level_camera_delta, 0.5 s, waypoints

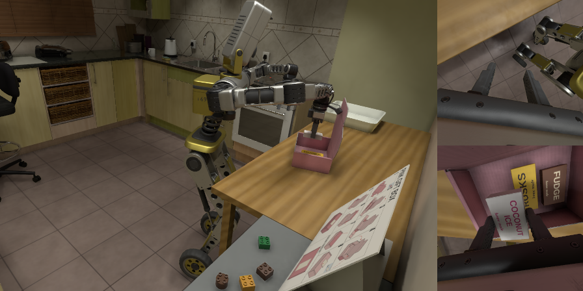R 490 493 1206, -1 100 0, -32 -1 -95, 54. L 396 461 1466, -8 97 -24, -97 -13 -21, 50. Base. Camera 611, 3 44 90, 100 -7 0

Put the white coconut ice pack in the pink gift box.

R524506519500500499497 L500500499500500500500 B500500500
